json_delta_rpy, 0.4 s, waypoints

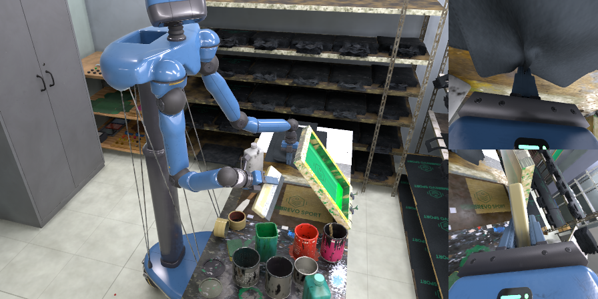R 493 -217 339, 68 60 -43, 66 -25 71, 26. L 490 408 31, 2 -20 -98, 100 2 2, 2. Base. Camera 667 -1416 1255, -25 81 -53, 96 28 -2

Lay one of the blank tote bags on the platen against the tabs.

{"right": {"position": {"x": -0.7, "y": -0.4, "z": 0.6}, "rotation": {"roll": -0.1, "pitch": -0.1, "yaw": 0.0}, "grip": 0.00}, "left": {"position": {"x": 23.7, "y": -40.5, "z": 28.3}, "rotation": {"roll": -16.3, "pitch": -2.0, "yaw": 3.3}, "grip": 0.00}, "base": {"forward": -0.1, "left": -0.1, "turn_left": 0.0}}
